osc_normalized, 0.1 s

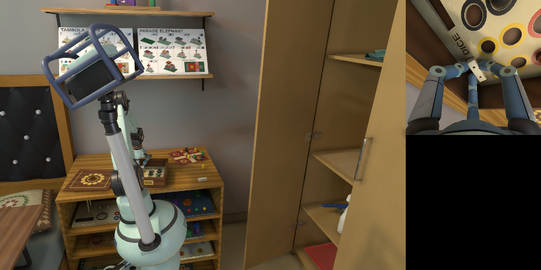R -71 -525 31, -5 -22 -97, 93 34 -13, 19, tips 0 -18 146, 17 10 146, -14 7 145. Base. Camera -150 1083 858, -18 -91 -36, -98 19 1

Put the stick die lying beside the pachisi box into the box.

[0.000, 0.000, 0.006, 0.000, 0.000, 0.000, 0.69, 0.000, -0.013, 0.000, 0.012, 0.009, -0.001, -0.014, 0.005, 0.000, 0.000, 0.000, 0.000]
